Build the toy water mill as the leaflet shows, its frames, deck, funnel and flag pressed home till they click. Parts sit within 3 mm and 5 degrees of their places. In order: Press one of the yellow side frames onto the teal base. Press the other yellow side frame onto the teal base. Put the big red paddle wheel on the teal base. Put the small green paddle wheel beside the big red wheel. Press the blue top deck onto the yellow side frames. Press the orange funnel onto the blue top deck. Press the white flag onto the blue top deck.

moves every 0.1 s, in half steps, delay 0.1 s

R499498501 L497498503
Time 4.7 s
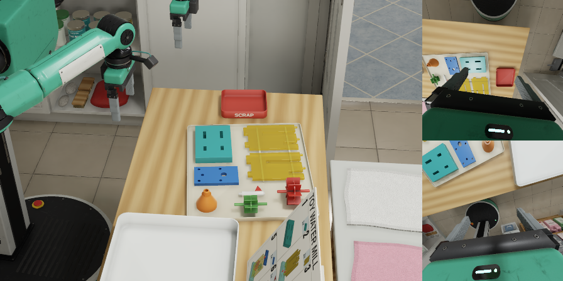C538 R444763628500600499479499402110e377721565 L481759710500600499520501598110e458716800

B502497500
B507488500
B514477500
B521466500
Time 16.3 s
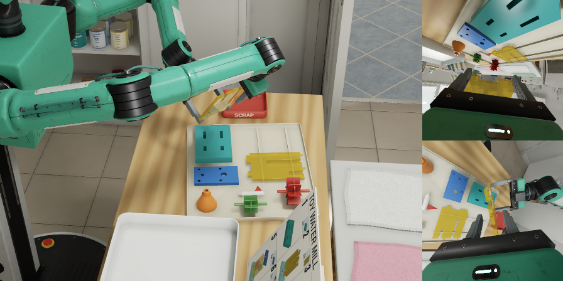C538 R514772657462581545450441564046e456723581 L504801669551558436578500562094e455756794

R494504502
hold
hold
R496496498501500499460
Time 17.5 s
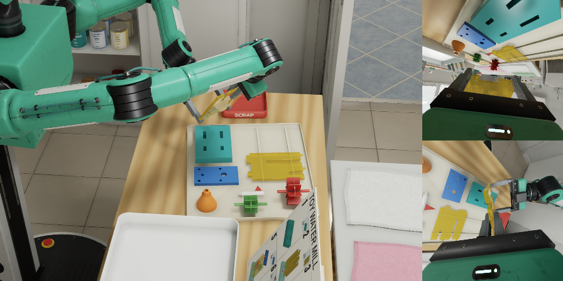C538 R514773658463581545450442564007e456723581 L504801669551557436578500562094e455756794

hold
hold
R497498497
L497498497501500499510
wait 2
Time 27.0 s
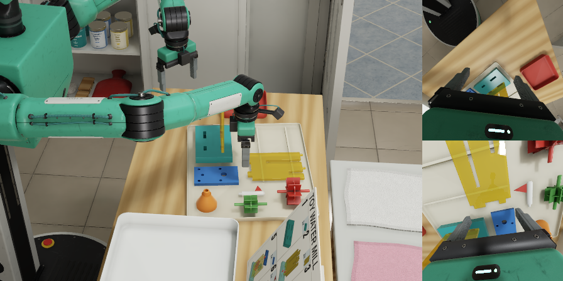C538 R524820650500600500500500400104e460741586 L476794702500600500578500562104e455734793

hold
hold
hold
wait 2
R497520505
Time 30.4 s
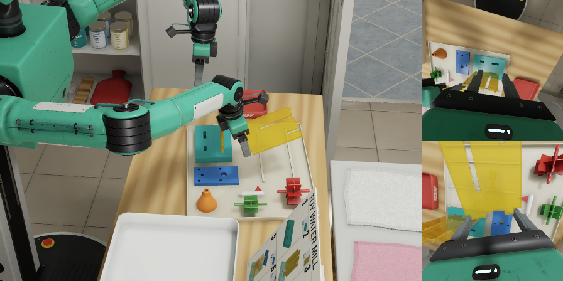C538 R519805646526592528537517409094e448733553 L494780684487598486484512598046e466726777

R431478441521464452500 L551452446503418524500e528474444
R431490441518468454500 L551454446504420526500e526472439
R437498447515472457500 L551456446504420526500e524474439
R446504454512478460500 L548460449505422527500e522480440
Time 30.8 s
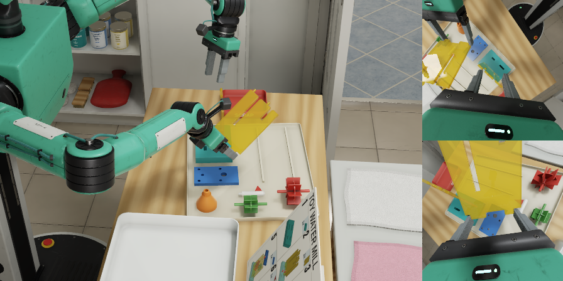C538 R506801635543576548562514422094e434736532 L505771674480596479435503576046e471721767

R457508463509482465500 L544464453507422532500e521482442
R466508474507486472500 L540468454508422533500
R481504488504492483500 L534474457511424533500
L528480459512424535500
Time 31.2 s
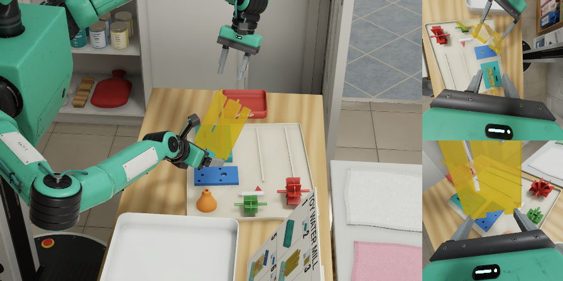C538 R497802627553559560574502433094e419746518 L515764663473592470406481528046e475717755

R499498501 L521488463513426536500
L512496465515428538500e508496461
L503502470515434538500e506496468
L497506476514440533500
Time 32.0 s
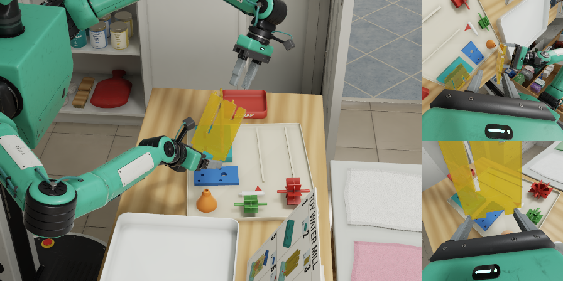C538 R497803626554558561575500434094e418747517 L520764649462582458443443441046e478715743

L497498503500500500500
hold
hold
hold
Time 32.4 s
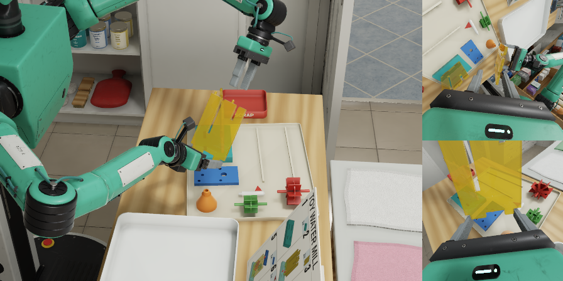C538 R497803626554558561575500434094e418747517 L519764649462582457445443439046e478715743

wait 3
R498498504 L497498503
L498498504
hold
L497498503
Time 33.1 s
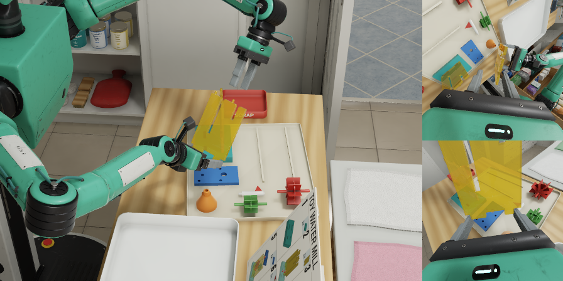C538 R497803627554558561575500434094e418747517 L519764650462582457445443439046e478715744

hold
L495498497
L487504482
L475512466501502501500
L467524457500502503500
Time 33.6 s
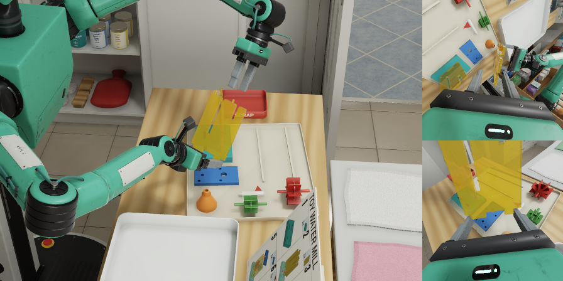C538 R497803627554558561575500434094e418747517 L518765647462582457445443439046e478715743

L466534458500502503500
L469540468e508512479
L474538477
L481530485
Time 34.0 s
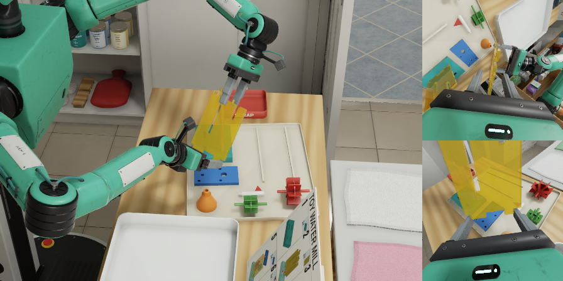C538 R497803627554558561575500434094e418747517 L511773639460581458446442440046e479717739

L488522489
L493510495
hold
L497498503
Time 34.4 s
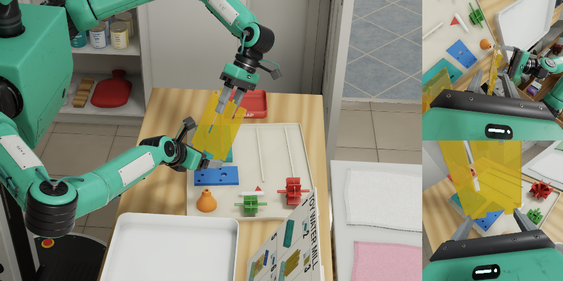C538 R497803627554558561575500434094e418747517 L509777637460581458446442440046e480718738

L497498503500500500460
L497498503500500500460
L499498501500500500461
hold
hold
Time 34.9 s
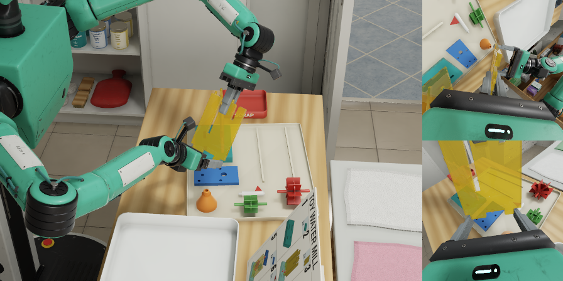C538 R497803627554558561575500433094e418747517 L509777637459581458446442440007e480718738

hold
hold
hold
R497498503500500500510
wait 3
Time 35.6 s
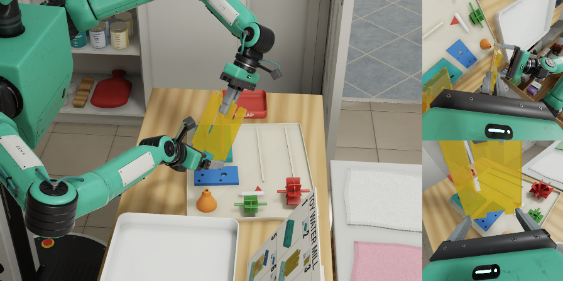C538 R497802627554558561575500433104e418747517 L509777637459581458446442440007e480718738

R492492494 L501488507500502497500
R481480482 L509472516500504494500
R472470474 L510464529502510487500
R469468471 L505470541504520478500
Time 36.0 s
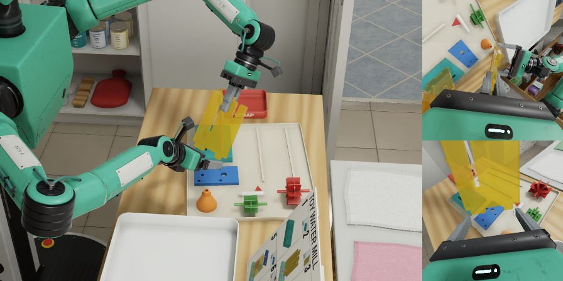C538 R494800624554558561575500433104e413744514 L511773639461583459443444441007e479716739

R476470479 L489486560506530471500
R489470494 L474504582509538465500e474470555
R497474503 L460522597512540465500e468472566
L451536599513540467500e467482569
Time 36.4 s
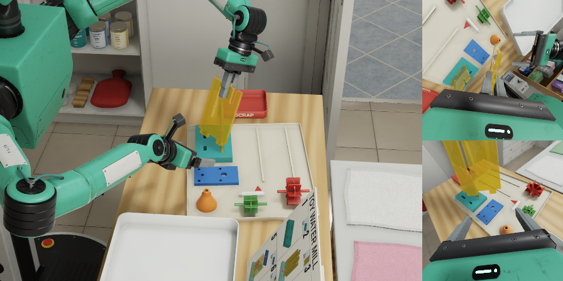C538 R491794620554558561575500433104e409740512 L508772653474592472419463455007e473709751

L449548590515540471500e471492563
R499498501 L453552576516536475500
L461552561515534478500
L470552548515532481500
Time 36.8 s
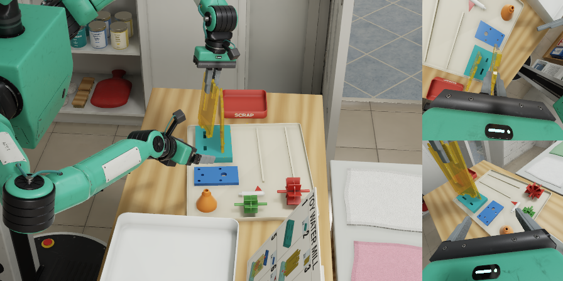C538 R491793620554558561575500433104e409740512 L499781670487598486405484475007e468708761

L479548537515528484500
L489542523512524487500
R499498501 L494530511509518489500
hold
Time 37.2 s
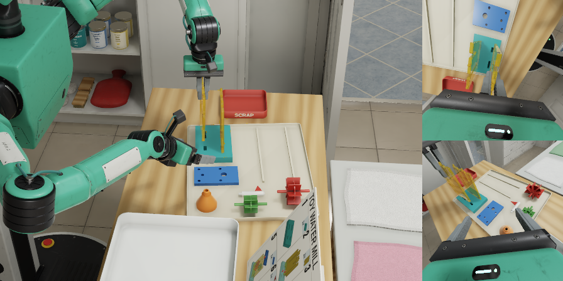C538 R491793620554558561575500434104e409740512 L495793678499600499400499497007e468709764

L497500500501502499500
L499498501
hold
hold
hold
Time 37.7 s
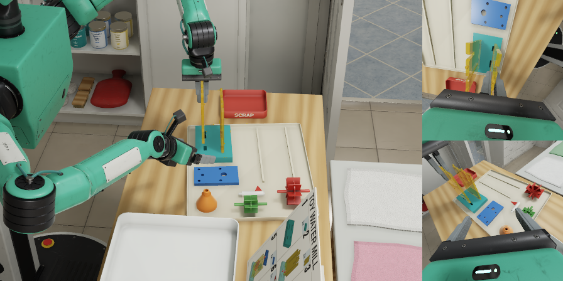C538 R491793620554558561575500434104e409740512 L495794678500600500400500499007e468709763

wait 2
L501512499
L506524495501498501500
L504526496e514506480
L501520499e509504486
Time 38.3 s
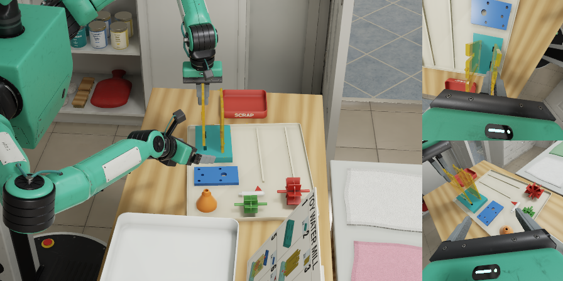C538 R491793620554558561575500434104e409740512 L495797678500600500400500499007e469710762

L499516499
L497514503
L499516501
L499516501
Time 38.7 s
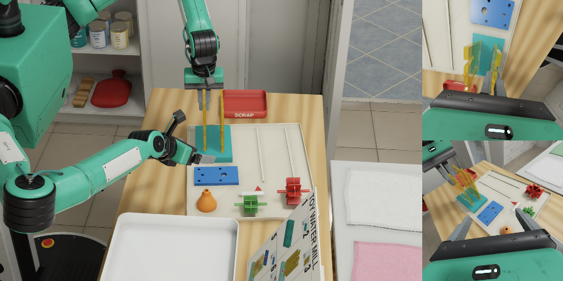C538 R491793620554558561575500434104e409740512 L496801678500600501400500498007e470711760

hold
L497504500
hold
hold
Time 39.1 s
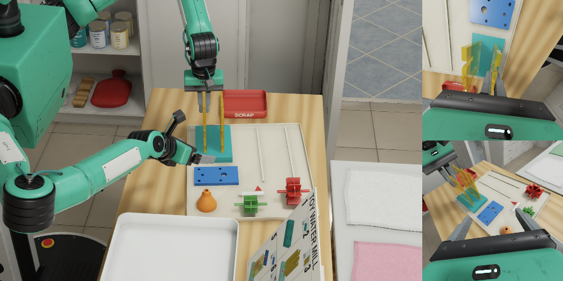C538 R491793620554558561575500434104e409740512 L496803678500600501400500498007e471712760

hold
L497510500
L499516501
L499522501
L499526501
hold
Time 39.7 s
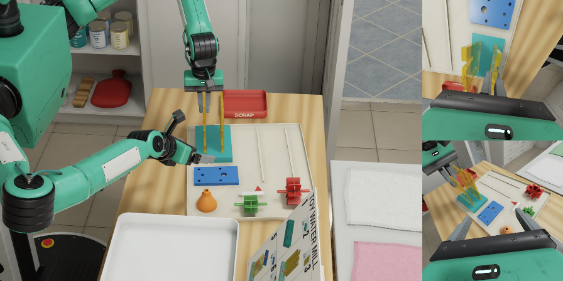C538 R491793620554558561575500434104e409740512 L496803678500600501400500498007e471712760

hold
L497512500
L497502500
L497494500
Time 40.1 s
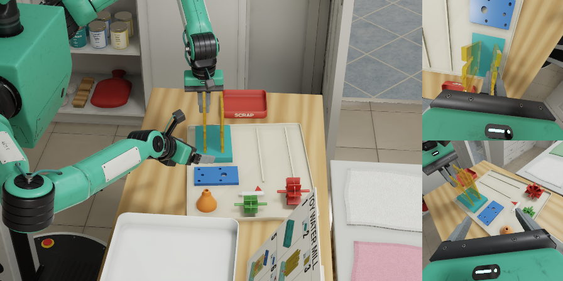C538 R491793620554558561575500434104e409740512 L496803678500600501400500498007e471712760

L497486500
L497486500
hold
hold
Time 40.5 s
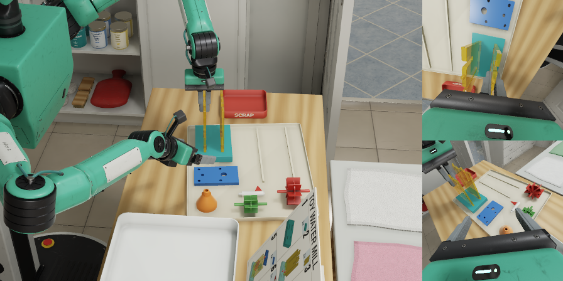C538 R491793620554558561575500433104e409740512 L496802677499600501400499498007e470712761

hold
hold
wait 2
L497502500
L499508501
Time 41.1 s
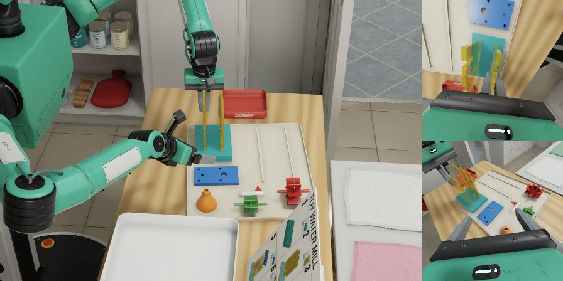C538 R491793620554558561575500434104e409740512 L496801678499600501400499498007e470712761

L499506501
L499500501501498499521
hold
L499500501500500500500
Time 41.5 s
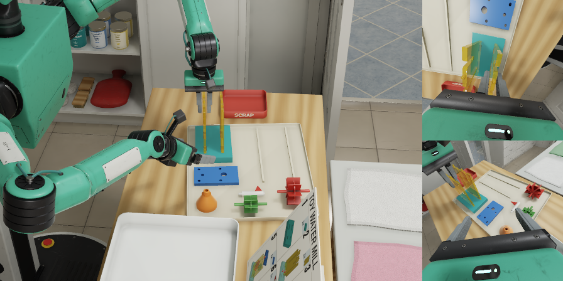C538 R491793620554558561575500434104e409740512 L496803678500600501400500498026e471712760

hold
L499494501
L497470500
L497444500e487476503
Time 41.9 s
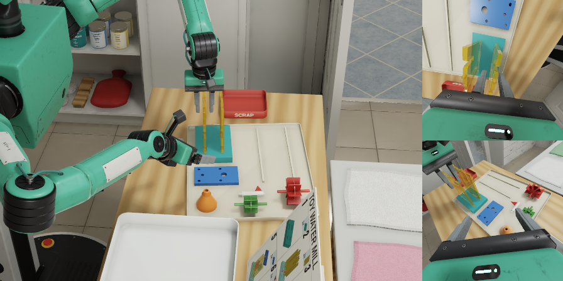C538 R491793620554558561575500434104e409740512 L496802678499600501400499498028e471712760

L497426500497500500500e481470509
L502422493494500500540e482474510
L526434469486500499540e497490497
L553456442479500500540e516510475
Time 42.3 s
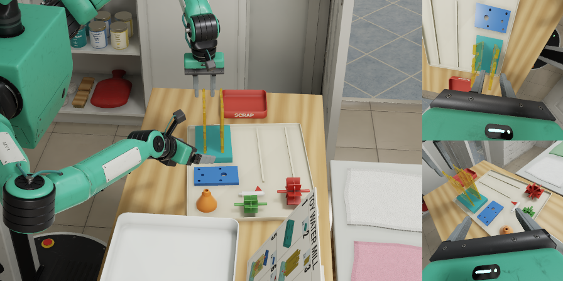C538 R491793620554558561575500434104e409740512 L498785675500600496400500498056e467706762

L573482425479500500540e531522454
L579500417480500499538e541530437
L580512416483502499500e542536430
L580520416485500498500
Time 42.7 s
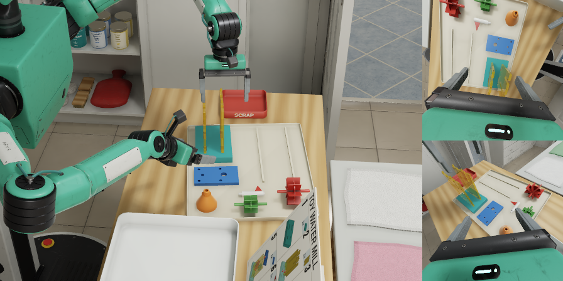C538 R491793620554558561575500433104e409740512 L513784660500599483400499498110e472709754

L580526416485500498500
L580532418485500498500
L580536418485500498500
L579540420485500498500
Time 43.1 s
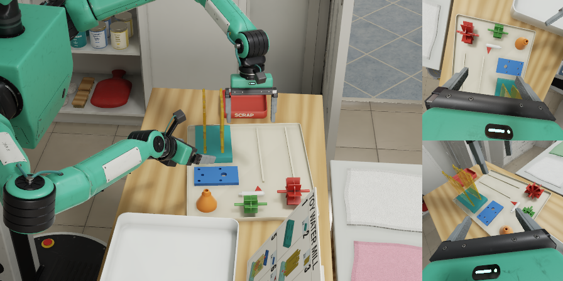C538 R491793620554558561575500433104e409740512 L530790642500596473400499498110e480719738

L576544422485500498500
L573546425485500498500
L566548433486500496500
L556548442486500496500
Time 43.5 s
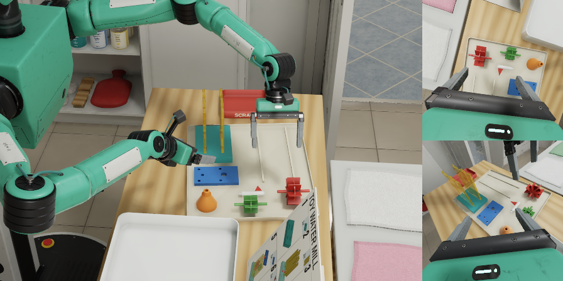C538 R491793620554558561575500433104e409740512 L547799625500593463400499499110e485734719

L544548453485500498500
L535546464486500499500
L523542477487498498500
L511538485489498496500
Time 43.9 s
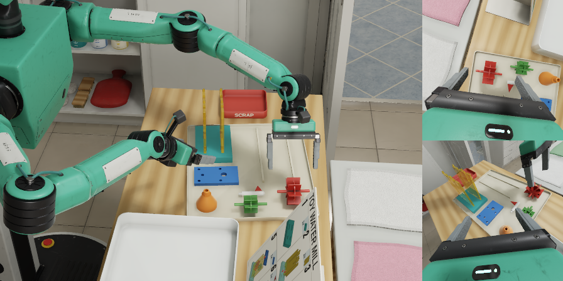C538 R491793620554558561575500433104e409740512 L556809615499589454400499499110e484748702

L504522496
hold
hold
hold
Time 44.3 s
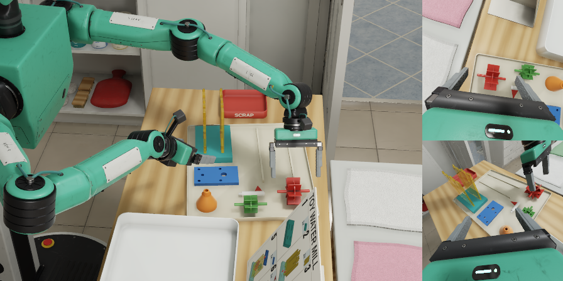C538 R491793620554558561575500434104e409740512 L557813614501587450400500498110e484753699

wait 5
L496496504
hold
hold
L496498504
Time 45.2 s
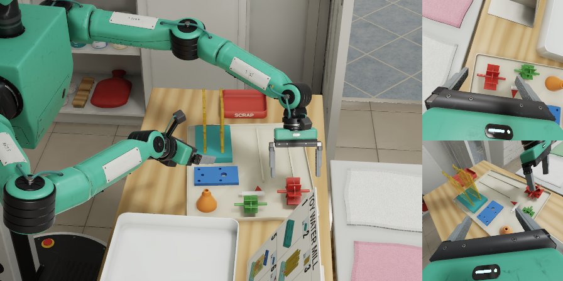C538 R491793620554558561575500434104e409740512 L557813614501587450400500498110e484752699

hold
L496500504
L494516502499500501500
L494534502
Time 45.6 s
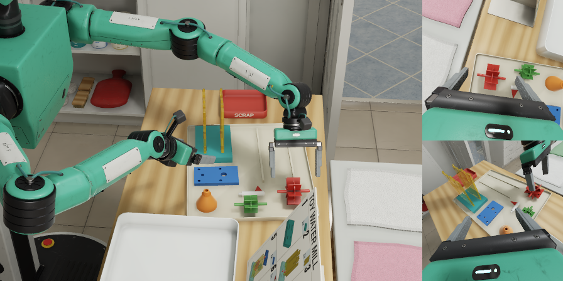C538 R491793620554558561575500434104e409740512 L557814614501587450400500498110e484752700

L494546502
L497546503
L496544504
L497536503
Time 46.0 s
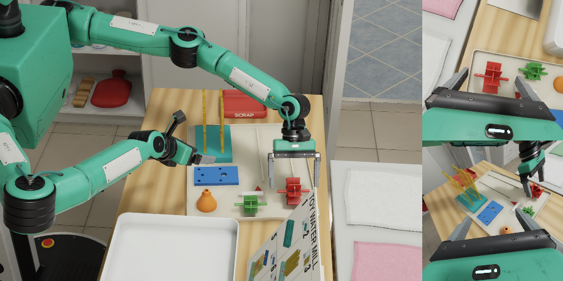C538 R491793620554558561575500433104e409740512 L557824614500587450400500498110e483758698

L494526502
L494518502
hold
hold
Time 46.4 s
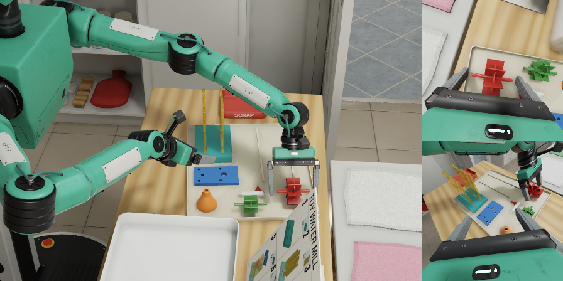C538 R491793620554558561575500434104e409740512 L557830614500587450400500498110e482763696

hold
L496498504500500500460
L496498504500500500460
L497498503500500500460
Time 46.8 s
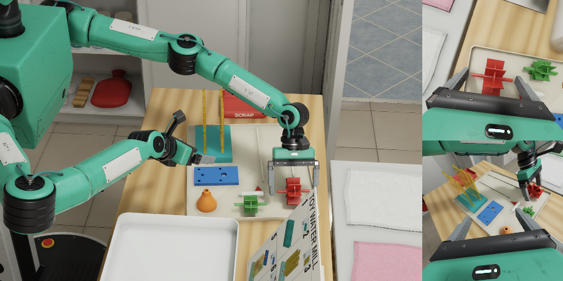C538 R491793620554558561575500434104e409740512 L557830614500587450400500498097e482763696

L497496503500500500460
L496496504499500499490
L496496504499500499490
L496496504500500500490
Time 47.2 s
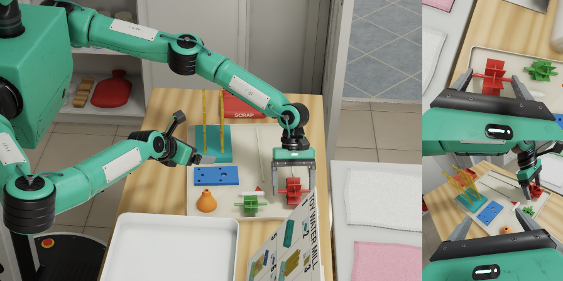C538 R491793620554558561575500434104e409740512 L557830614501586450400500498089e482763696

hold
hold
hold
hold
L496468504
